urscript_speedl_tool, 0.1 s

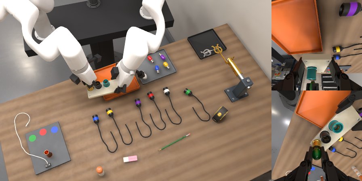R -196 1039 557, 8 100 3, 80 -4 -60, 21. L -68 1080 572, -37 93 -7, 23 2 -97, 63. Camera 1195, 2 90 45, 100 -2 0

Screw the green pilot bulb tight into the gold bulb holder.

speedl(in_tool([0.000, 0.000, 0.000, 0.03, -0.01, 2.08]), a=5) # right
rq_move(214) # right
speedl(in_tool([0.000, 0.000, 0.000, 0.00, 0.00, 0.00]), a=5) # left
rq_move(102) # left
